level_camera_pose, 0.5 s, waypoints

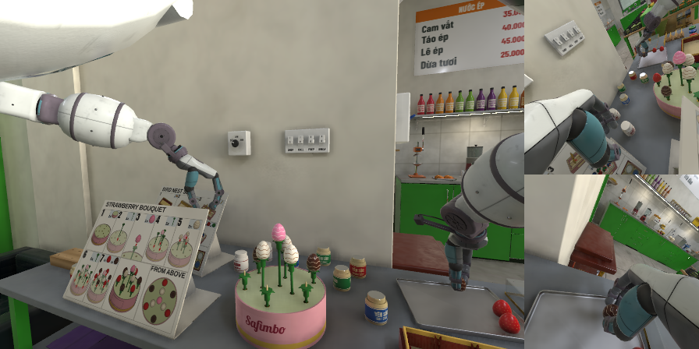R 535 369 673, 0 100 1, 68 -1 73, 22, tips 22 37 153, 33 78 154, 9 80 154. L -192 170 817, 0 100 0, -92 0 -40, 30, tips 21 -33 153, 34 -84 155, 9 -84 155. Base. Camera 417, 0 9 100, 100 2 0
R634592418500600501568499573022t500500500i500500500m500500500 L452542454500600500408500460030t500500500i500500500m500500500 B500500500

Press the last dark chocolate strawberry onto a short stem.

R618568413500600501541499591007t501513496i499493498m499493497 L452542454500600500408500460031t500499500
